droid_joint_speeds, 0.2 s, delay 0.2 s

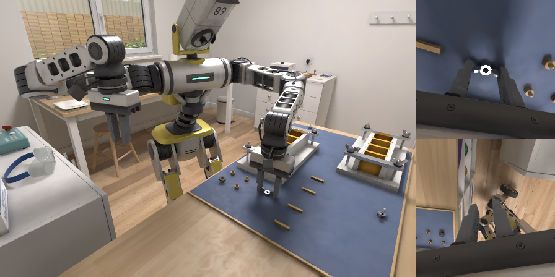R joints 121 81 -98 119 -74 108 92, 330 -350 201, 0 0 -100, -78 -62 0, 22. L joints 89 6 -98 65 -88 82 -7, 514 1 25, 0 0 -100, -91 -41 0, 38. Torso joints 370. Base. Camera 904 -432 452, -78 46 -42, 50 86 1

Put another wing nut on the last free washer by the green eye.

[0.00, 0.00, 0.00, 0.00, 0.00, 0.00, 0.00, 0.80, 0.19, 0.24, 0.07, 0.53, 0.08, 0.13, 0.83, 1.00, 0.000, 0.000, 0.000, 0.00]
